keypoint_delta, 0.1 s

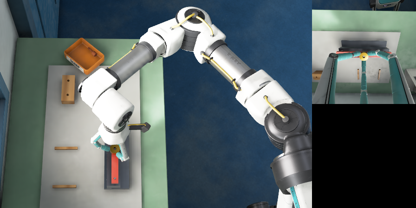R -22 1448 495, 0 100 0, -46 0 -89, 25, tips 0 -19 199, 16 9 199, -16 9 199. Base. Camera 1544, 6 91 40, 100 -7 0

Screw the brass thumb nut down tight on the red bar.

R501500501496499506503499492t500499500i501500500m499501500 B500500500
